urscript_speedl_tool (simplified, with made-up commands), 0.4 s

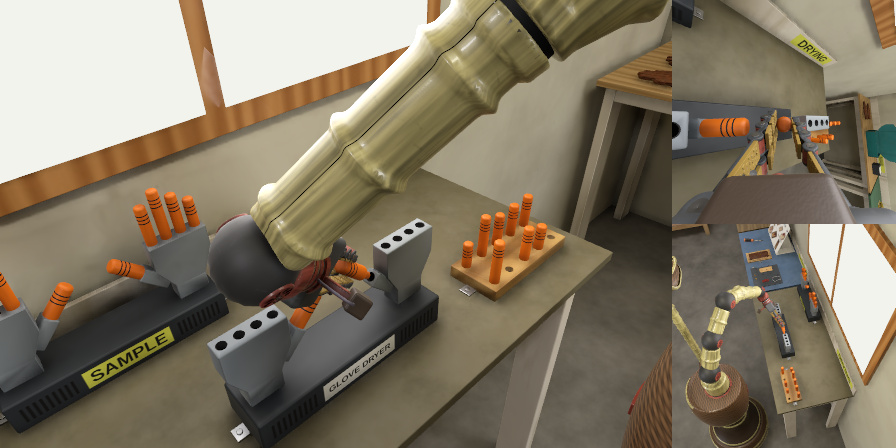R -25 451 533, 25 65 72, 55 -70 45, 22. Base. Camera 651, -4 57 82, 100 8 0

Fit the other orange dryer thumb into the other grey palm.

speedl(in_tool([-0.019, 0.000, 0.041, 0.03, 0.01, -0.01]), a=5)
rq_move(229)
set_base([0.000, 0.000, 0.000])
